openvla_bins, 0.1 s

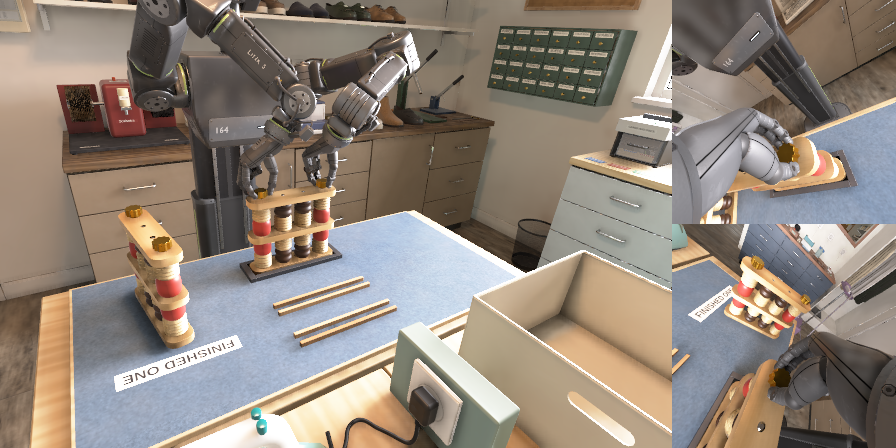R -160 -68 824, 1 89 46, -93 18 -31, 21, tips 13 21 104, 20 53 105, 5 55 106, -9 36 47, -18 35 43. L -31 -98 899, 0 91 41, 78 25 -57, 21, tips 12 -22 104, 20 -55 105, 5 -57 105, -8 -36 47, -18 -35 42. Base. Camera 526, 5 -89 -45

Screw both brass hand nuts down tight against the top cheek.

129 128 128 129 125 126 73 128 127 128 128 129 128 128 128 128 128 128 128 128 128 128 129 128 128 129 124 125 74 128 128 128 128 127 128 128 127 128 128 128 128 128 128 128 128 128 128
